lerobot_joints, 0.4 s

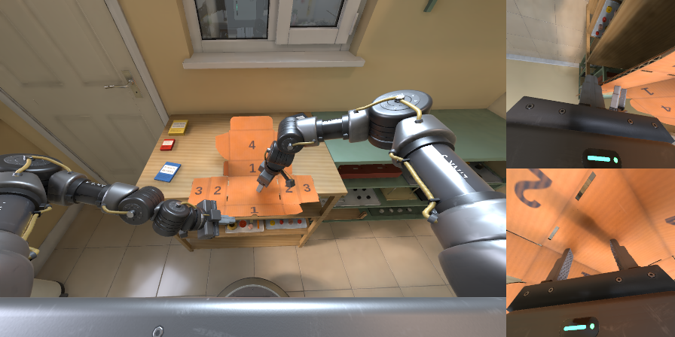R joints 90 12 -113 93 -54 -7 113, 536 -46 17, 14 21 -97, -84 55 0, 69. L joints 74 43 -118 134 -11 -35 59, 368 78 29, 26 -67 -70, 97 20 17, 0. Torso joints 730. Base. Head 0 50. Camera 124 0 602, 64 0 -76, 0 -100 0
{"right_j1.pos": 90.3, "right_j2.pos": 12.3, "right_j3.pos": -113.3, "right_j4.pos": 93.4, "right_j5.pos": -53.6, "right_j6.pos": -6.7, "right_j7.pos": 113.2, "right_grip.pos": 63, "left_j1.pos": 73.6, "left_j2.pos": 43.2, "left_j3.pos": -118.3, "left_j4.pos": 133.7, "left_j5.pos": -10.7, "left_j6.pos": -35.4, "left_j7.pos": 58.9, "left_grip.pos": 0, "t1.pos": 729.8, "forward.pos": 0.0, "left.pos": 0.0, "turn_left.pos": 0.0, "pan.pos": 0.0, "tilt.pos": 50.0}

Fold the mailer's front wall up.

{"right_j1.pos": 89.3, "right_j2.pos": 12.0, "right_j3.pos": -113.9, "right_j4.pos": 92.6, "right_j5.pos": -53.1, "right_j6.pos": -7.1, "right_j7.pos": 112.4, "right_grip.pos": 63, "left_j1.pos": 83.4, "left_j2.pos": 42.1, "left_j3.pos": -117.6, "left_j4.pos": 129.3, "left_j5.pos": -16.3, "left_j6.pos": -26.8, "left_j7.pos": 68.4, "left_grip.pos": 0, "t1.pos": 728.8, "forward.pos": 0.1, "left.pos": 0.0, "turn_left.pos": 0.0, "pan.pos": 0.1, "tilt.pos": 50.0}
